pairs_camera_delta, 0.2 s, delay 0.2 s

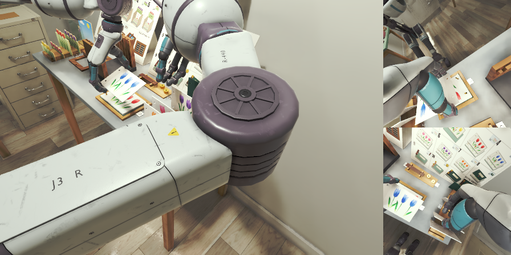R -84 -155 727, -45 86 24, 52 4 85, 14, tips 21 41 153, 34 75 155, 9 75 154. L -280 -187 857, 18 56 81, 68 -67 30, 100, tips 21 0 153, 30 -119 154, 6 -121 154. Base. Camera 578, 6 -72 -69

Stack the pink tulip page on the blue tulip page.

R: position x=+22 y=+34 z=-25 rotation rx=+12.5 ry=+8.5 rz=-8.0 thumb thumb_x=+0 thumb_y=+0 thumb_z=+0 index index_x=+0 index_y=+0 index_z=+0 middle middle_x=+0 middle_y=+0 middle_z=+0 | L: position x=-11 y=+6 z=+25 rotation rx=-9.3 ry=-8.6 rz=+7.6 grip=-15 thumb thumb_x=+2 thumb_y=-14 thumb_z=+1 index index_x=+0 index_y=+9 index_z=+1 middle middle_x=+0 middle_y=+5 middle_z=+0 | base forward=+0 left=+0 turn_left=+0.0
